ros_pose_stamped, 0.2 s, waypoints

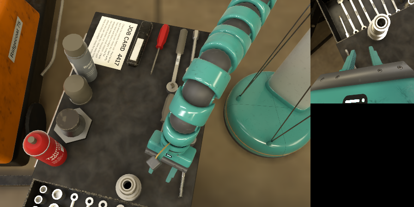R 864 -140 88, 45 12 -88, 31 -95 3, 40. Camera 954 -67 846, -27 -27 -92, -71 71 0
pose: {position: {x: 0.8641, y: -0.1396, z: 0.0877}, orientation: {x: -0.958, y: -0.157, z: -0.240, w: 0.022}}
gripper: {position: 0.0400}

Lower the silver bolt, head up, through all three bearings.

pose: {position: {x: 0.8276, y: -0.1287, z: 0.0722}, orientation: {x: -0.956, y: -0.223, z: -0.187, w: 0.028}}
